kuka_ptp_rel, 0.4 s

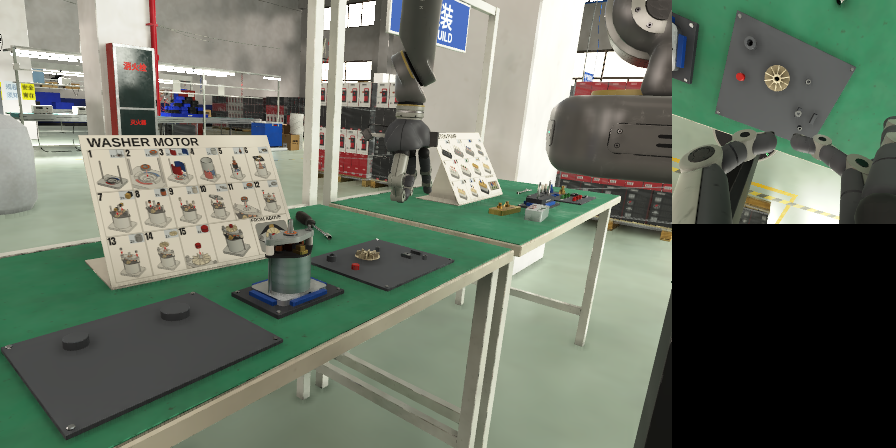R joints 9 41 -34 118 31 40 7, 431 -285 143, 0 1 -100, 1 -100 -1, 16, tips 0 -21 158, 30 125 157, 0 18 160, -30 125 157. Torso joints 880. Base. Camera 184 688 328, 37 -90 -24, -92 -39 5

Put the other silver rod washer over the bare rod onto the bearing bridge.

PTP_REL {A1 5.13, A2 8.26, A3 2.24, A4 -2.88, A5 10.25, A6 -3.74, A7 5.41}
GRIP(15.3)
